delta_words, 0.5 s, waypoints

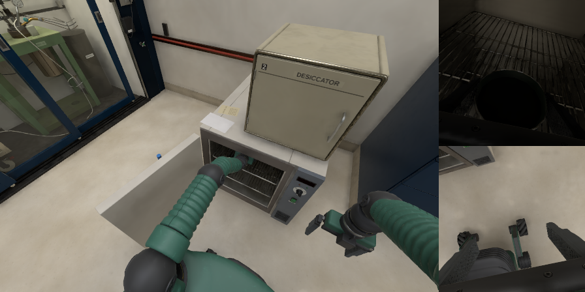R 349 632 153, 0 100 0, 85 0 -53, 110. L 192 873 733, 39 51 76, 89 0 -46, 96. Base. Head 32 48. Camera 1303, 0 74 67, 100 0 0

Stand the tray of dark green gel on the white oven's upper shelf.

R right 0 tipaway 0 L right 1 down 8 away 2 tipaway 0 close 14 B500500500 E499500
